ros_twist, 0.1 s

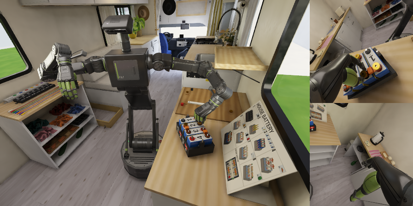R 380 -210 382, 0 -1 -100, 92 39 0, 96, tips 15 -12 123, 21 106 124, 4 106 125, -13 107 122, -28 104 102. L 340 473 135, 1 0 -100, -22 97 0, 4, tips 5 -33 124, 25 -59 126, 6 -45 70, -10 -41 62, -22 -40 56. Base. Camera 1005 281 726, -82 -10 -56, -7 100 -7

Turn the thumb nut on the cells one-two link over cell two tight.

right_twist: {linear: {x: 0.000, y: 0.000, z: 0.000}, angular: {x: 0.00, y: 0.00, z: 0.00}}
right_gripper: {position: 0.096}
right_thumb: {thumb_x: 0.000, thumb_y: 0.000, thumb_z: 0.000}
right_index: {index_x: 0.000, index_y: 0.000, index_z: 0.000}
right_middle: {middle_x: 0.000, middle_y: 0.000, middle_z: 0.000}
right_ring: {ring_x: 0.000, ring_y: 0.000, ring_z: 0.000}
right_little: {little_x: 0.000, little_y: 0.000, little_z: 0.000}
left_twist: {linear: {x: 0.000, y: 0.000, z: 0.000}, angular: {x: 0.00, y: 0.00, z: 0.00}}
left_gripper: {position: 0.000}
left_thumb: {thumb_x: -0.068, thumb_y: 0.137, thumb_z: 0.029}
left_index: {index_x: 0.057, index_y: -0.129, index_z: 0.048}
left_middle: {middle_x: 0.000, middle_y: 0.000, middle_z: 0.000}
left_ring: {ring_x: 0.000, ring_y: 0.000, ring_z: 0.000}
left_little: {little_x: 0.000, little_y: 0.000, little_z: 0.000}
cmd_vel: {linear: {x: 0.000, y: 0.000}, angular: {z: 0.00}}
